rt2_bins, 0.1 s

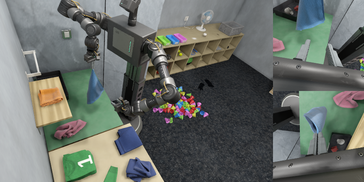R 400 -38 1245, 0 0 -100, 100 0 0, 1. L 381 199 1038, -19 -89 -42, -98 21 0, 43. Base. Camera 1062 803 2058, -61 -39 -69, -64 75 15

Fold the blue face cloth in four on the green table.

0 128 128 128 128 128 128 255 128 128 128 128 128 128 155 128 128 128
